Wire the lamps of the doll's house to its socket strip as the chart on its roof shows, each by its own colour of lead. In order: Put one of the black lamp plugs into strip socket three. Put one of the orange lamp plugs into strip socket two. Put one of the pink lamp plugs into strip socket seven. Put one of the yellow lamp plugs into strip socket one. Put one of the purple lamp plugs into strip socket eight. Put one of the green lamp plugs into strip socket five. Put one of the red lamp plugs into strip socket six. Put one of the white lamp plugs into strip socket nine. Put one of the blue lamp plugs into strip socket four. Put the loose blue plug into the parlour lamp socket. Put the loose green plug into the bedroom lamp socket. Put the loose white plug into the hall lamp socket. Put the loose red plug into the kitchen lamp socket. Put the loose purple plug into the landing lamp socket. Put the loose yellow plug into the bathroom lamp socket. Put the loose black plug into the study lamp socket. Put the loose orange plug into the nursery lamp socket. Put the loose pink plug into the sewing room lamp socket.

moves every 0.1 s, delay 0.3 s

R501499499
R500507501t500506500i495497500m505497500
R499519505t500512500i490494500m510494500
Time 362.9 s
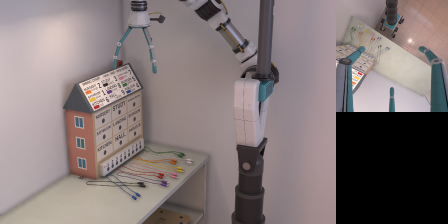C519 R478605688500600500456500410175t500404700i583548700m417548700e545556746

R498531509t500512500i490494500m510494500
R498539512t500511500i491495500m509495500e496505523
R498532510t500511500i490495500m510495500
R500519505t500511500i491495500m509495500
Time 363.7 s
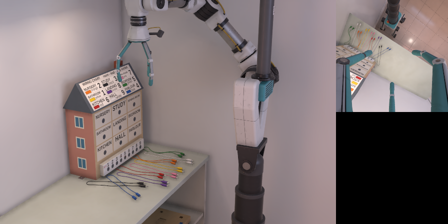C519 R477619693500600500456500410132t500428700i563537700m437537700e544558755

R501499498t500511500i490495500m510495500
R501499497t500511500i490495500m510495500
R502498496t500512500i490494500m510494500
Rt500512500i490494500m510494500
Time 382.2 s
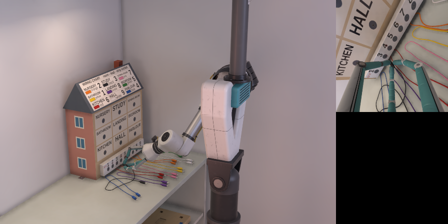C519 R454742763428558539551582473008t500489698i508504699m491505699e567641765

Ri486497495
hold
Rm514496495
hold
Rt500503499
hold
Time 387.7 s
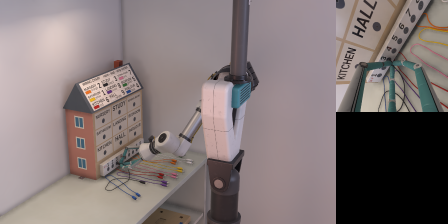C519 R450741765426554540548584474003t500493698i506505699m493505699e564643764

R497498501
R500500499
hold
hold
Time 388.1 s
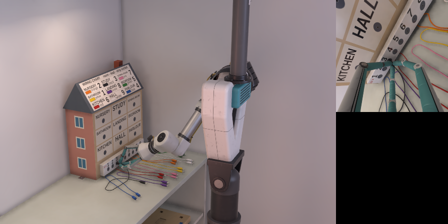C519 R449741766426554540548584474003t500493697i506506699m493506699e564643764

R500499499
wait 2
Rt500511496i482489492m518489492
Rt500503499i492494496m508494496
Rt500495501i503501499m497501499
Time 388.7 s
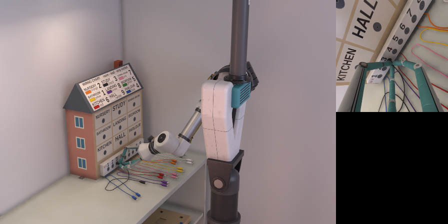C519 R449741766426554540547584474003t500493698i506505699m493505699e564643764

Rt500492501i507503500m493503500
Rt500492502i508504501m493504501
hold
R505497496t500499500i502501500m498501500
R512495494
R524492493499500500500i499499500m500499500
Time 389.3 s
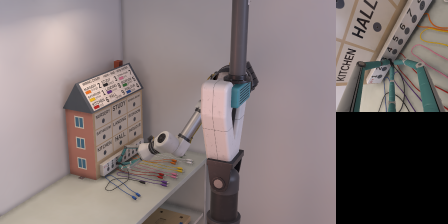C519 R449742766426554540547584474014t500486699i511507699m489507699e564643764

R537489493498501500500
R543487498491506500500
R542486503479513501500m501500500
R534487507469521501500
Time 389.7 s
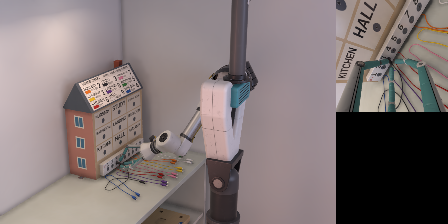C519 R451741765426554540547584474020t500484699i514508699m486508699e567642764

R527488509463526501500
R522489509462530500500
R520490510463532499500e520477501
R519491510464534498500
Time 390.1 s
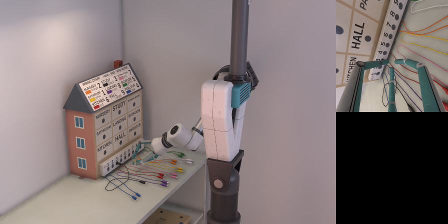C519 R467737766431562538542577451019t500484699i514508699m486508700e581635766

R519492512466535497500
R518493513468537495500
R519493514470539494500
R518494513471540493500
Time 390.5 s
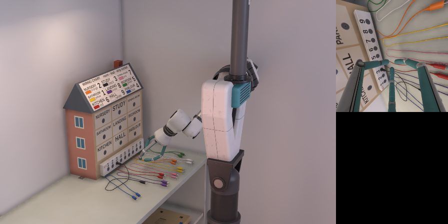C519 R475735769444577529514544411019t500484699i514508699m486508700e589628766

R518494514473541492500
R517495514475542490500
R517496514477543489500
R516497514480544487500
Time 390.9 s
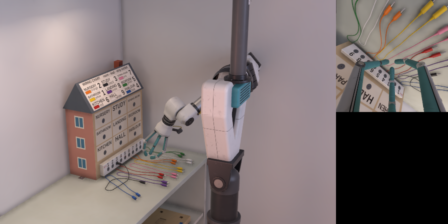C519 R483734774460590519470507405019t500484699i514508699m486508700e591623766

R515497515482544486500e479496504
R514498515484545485500e475498504
R514498515486546484500e472497504
R513499514489546483500
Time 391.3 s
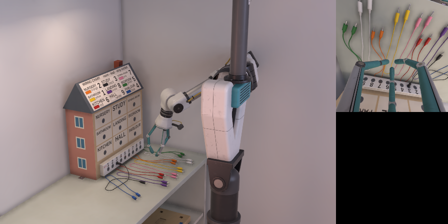C519 R490733779478597508426489434019t500484699i514508699m486508700e588622767

R513500514491546481500
R512501514493546480500
R512503514495545478500
R512505513498541479500
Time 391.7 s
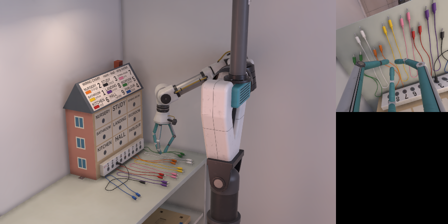C519 R496733784498600496401497486019t500484699i514508699m486508700e579621768

R512506512500535481500
R512508511501526486500
R512510509501515491500e480507497
R510510506
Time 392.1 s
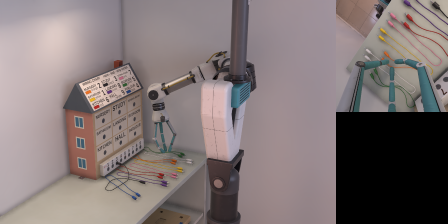C519 R502735789518597484411523539019t500484699i514508699m486508700e566623768

R507507503
hold
hold
hold
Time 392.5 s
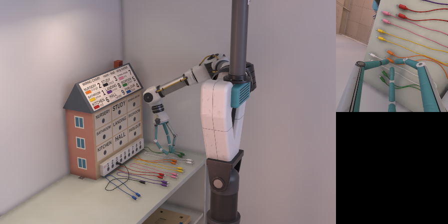C519 R506738792526594479426534559019t500484699i514508699m486508700e559625767

hold
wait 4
R499497493500499500500
R498495488500498500500
R496496483500496500500
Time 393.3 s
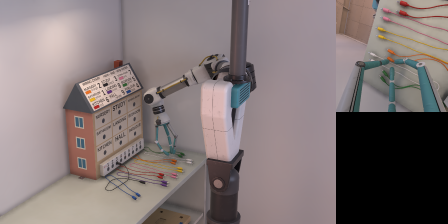C519 R507739793526594479426534558019t500484699i514508699m486508700e559626767

R496498481500496500500
R498500484
R499501489
R501500495500499500500
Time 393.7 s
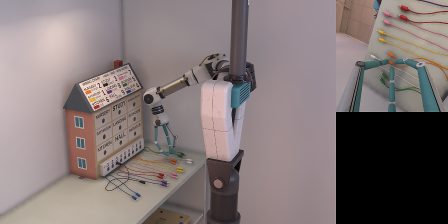C519 R506739789527594480424534556019t500484699i514508699m486508700e560625768

hold
R501499498
hold
hold
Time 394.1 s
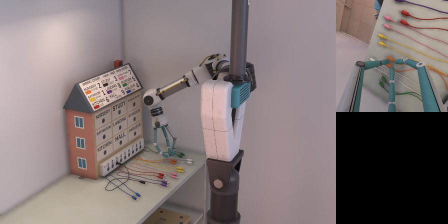C519 R506739786527594480423534555019t500484699i514508699m486508700e560625768

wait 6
R504507497500501500500
R507515494499502499500
R509519493
R506516494500501500500
R504511496
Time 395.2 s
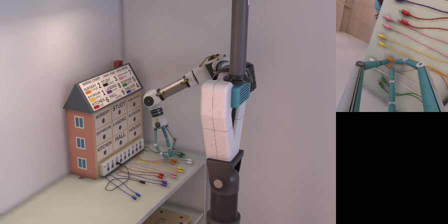C519 R506741785527594480424534555019t500484699i514508699m486508700e560626768

R503506497
R503503497
R503501497m498501501
R503500497t500501500
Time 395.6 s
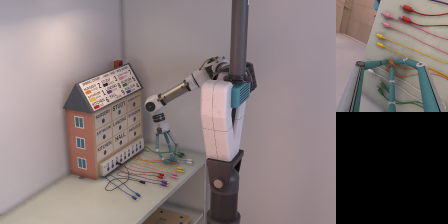C519 R508747784528594479424535556018t500484699i514508699m488507699e560628767

R504499496
Rm498501500
hold
Rt500499501
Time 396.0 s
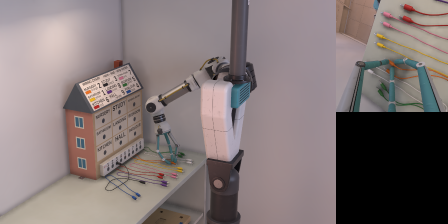C519 R509747784528594479424534556018t500484699i513507699m487508699e561629767

hold
Rm499500501
Rm500500501
hold
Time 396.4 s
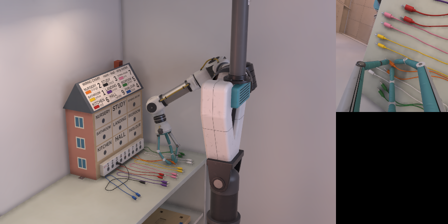C519 R509747783528594479424534556019t500484699i514508699m486508699e561629767

Ri499500500m501499500
Rt500501500i496498500m505497500
R501500498500499500500
Ri496498500m505497500
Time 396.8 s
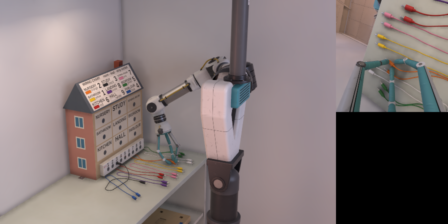C519 R509747783528594479424534556019t500484700i514508699m486508700e561629767

R502500497i496497500m501500500
Rt500504499i496498499m505498498
R502499497t500508497i492495496m510495495
Ri492495496m511494496
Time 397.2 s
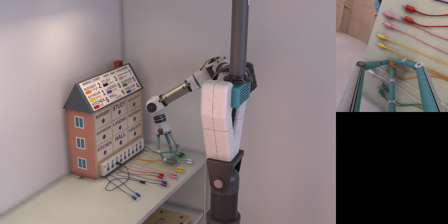C519 R509747783528594480424535555014t500484700i510506700m490506700e561629767

R502497498t500507498i490494496m511493496
R502494498t500507498i488494495m512492495
R501490498t500509498i487493495m513492495
R501486497t500509497i486493494m514492494e502493501
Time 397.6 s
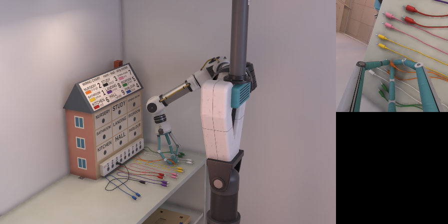C519 R510747783528594480424535555011t500487699i510505699m491506699e562629767

R502483497
R502485497i485495494m515493494
R502491498
hold
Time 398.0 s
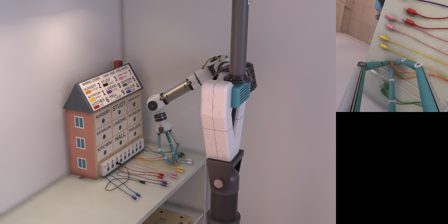C519 R510744782528594480424535555008t500489698i509504699m491504699e563627768

hold
R499489498
R499479497t500505499i486496495m514494495
R497465495500497502500
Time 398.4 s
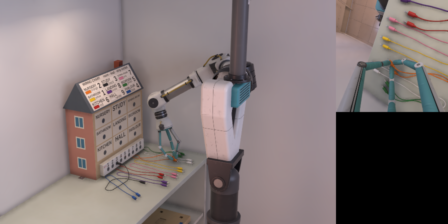C519 R511742782528594480424535555008t500489698i509504699m491504699e565625768

R496457491500492504500
R492452486499483509500m514495495
R489453483499474514500i486496495
R487460480500466516500t500504499
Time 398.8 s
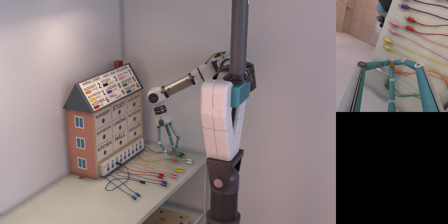C519 R510734782527594480422533553008t500489698i509505699m491504700e567623768

R486467479501461517500i487497495m514495495
R484474477503458515500
R482479477505456512500e513495499
R480483476509456509500i486496495m515496494e504494500
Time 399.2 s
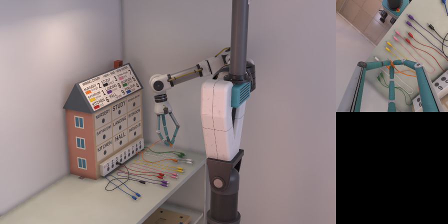C519 R505719777516598488405519525008t500489698i509505699m491505700e578618768

R479487475513456507500
R478491473517456505500t500503499i486497495
R478495473521456503500
R478500473525456502500
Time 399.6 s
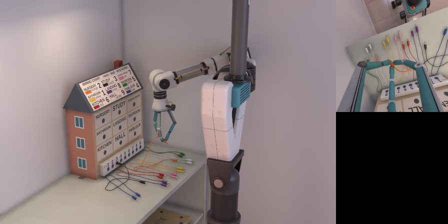C519 R497712770505600501404505472008t500489698i509505699m491505700e583616768

R478504474528456503500
R479507475530457504500
R481510477530458506500e492517499
R481513479529458507500
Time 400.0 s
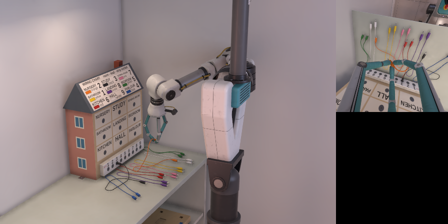C519 R489711763494596528432516429008t500489698i509505699m491505699e578617768

R481516482527458508500
R481518484524459507500t500502499i486498495e514523496
R481520487522460506500e519520496
R482521491520461502500e520516496
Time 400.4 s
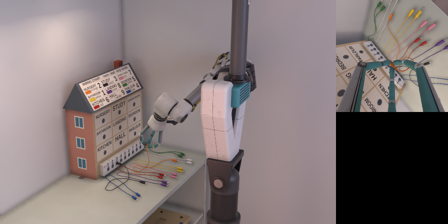C519 R480714757468580550473543414008t500489698i509505699m491505699e573623768

R482522493519462499500e515509497
R481522495521465495500t500502500e505508498
R480524496523467493500e497510498
R477528497526471492500i486497495m515496494e485517497
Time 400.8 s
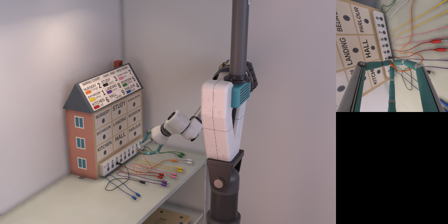C519 R471721753440565547511565424008t500489698i509505699m491505699e577631767

R475532499527476493500
R473534502521484496500
R472532505512491498500
R475524506505497500500
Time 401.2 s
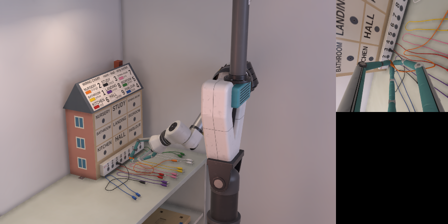C519 R462730751429559539542580456008t500489699i509505699m491505699e575635766

R481515506
R488507505t500507497i488493495m513492495
R493502503
hold
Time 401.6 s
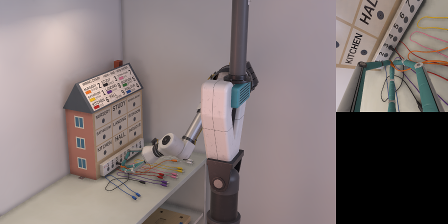C519 R453741754426554539548584474008t500489699i509505699m491505699e564643764

hold
hold
hold
hold
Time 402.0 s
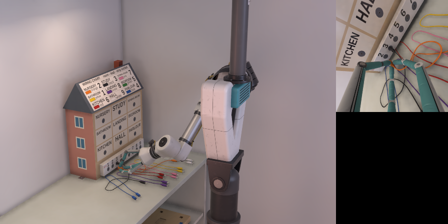C519 R450742755426554540548584474008t500490698i509504699m491504699e561644763

hold
hold
hold
hold
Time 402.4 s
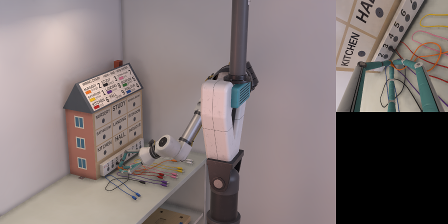C519 R450742755426554540548584474008t500490698i509504699m491504699e561644763

R499498499500499497500t500511497i482491493m519490492
R498497500499498495500t500513495i480490491m521489490
R497496501498498494500i479490491
R498496501497498494500m521489490
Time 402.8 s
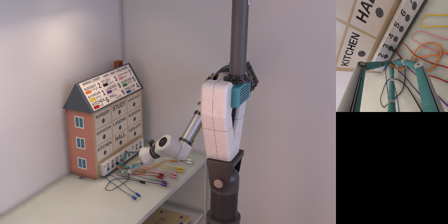C519 R450742755426554540548584474008t500490698i509504699m491504699e561644763

R497497501t500512496
R496498501499499498500m522488490
R494499502
R492498502
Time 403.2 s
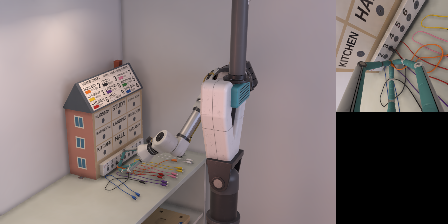C519 R449742756429560536554580473006t500491697i509504699m491504699e561642764

R492498503
R492498503
R492498503
R492497503
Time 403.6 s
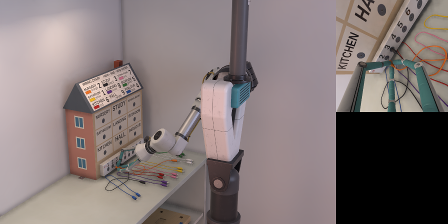C519 R447742756429561535555579473006t500491697i509504699m491504699e560641764

R493497502
R494498502
R497499500
R500498499e499496501
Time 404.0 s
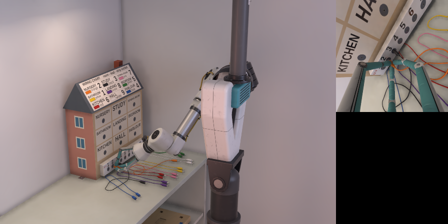C519 R445741758430562535555579473006t500492697i509504699m492505699e559641764

R500499499e499496501
Re499499500
hold
Rt500510496i478490490m522488490
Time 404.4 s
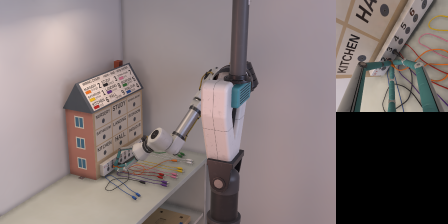C519 R444741758430561535555579473006t500492697i509504699m491505699e558641764

hold
Rt500508497i483492493m517491493
R501499498501500501500t500503499i494497498m506497498
R502499497501501503500t500499500i501500500m499500500
R505501496503502505500t500499500i501501500m499501500
R507502494503503506500t500498500i501501500m499501500
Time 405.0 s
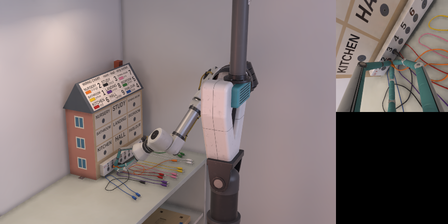C519 R444742758429561536555579473006t500491697i509504699m491505699e557640764

R507501495503502505500i501501500m499501500
Rt500499500
hold
hold
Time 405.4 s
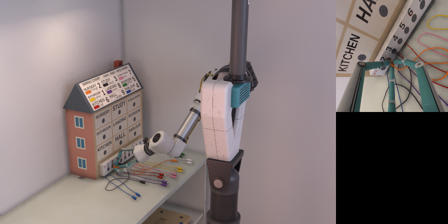C519 R445742758427557539551582474011t500489697i511505699m489506700e558643763

Rt500499501i502501500m498501500
Rt500497502i498499500m503498500
R501500498t500500502i496498500m505497500
Rt500502501
Rt500504500i496498500m505497499
